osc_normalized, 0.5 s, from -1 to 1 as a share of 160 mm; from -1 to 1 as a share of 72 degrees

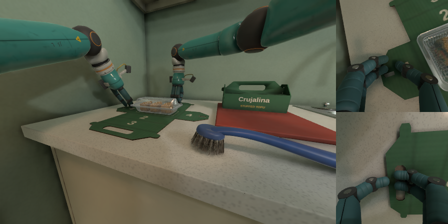R 646 -390 5, 3 -3 -100, -57 82 -4, 7, tips 0 -13 130, 12 11 131, -12 11 132. L 669 -146 22, 33 -48 -81, -94 -23 -24, 13, tips 0 15 145, 12 -15 146, -12 -15 146. Base. Head -31 14. Camera 181 -48 101, 83 -50 -25, -52 -86 0

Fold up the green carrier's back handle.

[-0.087, 0.113, 0.428, -0.251, -0.172, -0.006, 1.00, 0.000, 0.000, 0.000, 0.000, 0.000, 0.000, 0.000, 0.000, 0.000, 0.000, 0.000, 0.000, 0.000, 0.000, 0.000, 0.58, 0.000, 0.000, 0.000, 0.000, 0.000, 0.000, 0.000, 0.000, 0.000, 0.000, 0.000, 0.000, 0.000, 0.000]
